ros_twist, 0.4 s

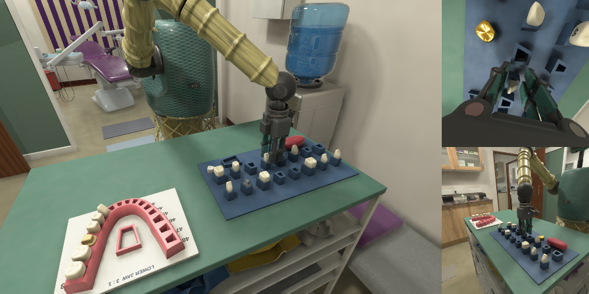R 776 64 59, 0 0 -100, 100 -6 0, 31. Base. Camera 1250 -351 478, -76 36 -54, 44 90 -2

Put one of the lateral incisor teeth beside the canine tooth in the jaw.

twist: {linear: {x: 0.000, y: 0.000, z: 0.000}, angular: {x: 0.00, y: 0.00, z: 0.00}}
gripper: {position: 0.009}
cmd_vel: {linear: {x: 0.000, y: 0.000}, angular: {z: 0.000}}
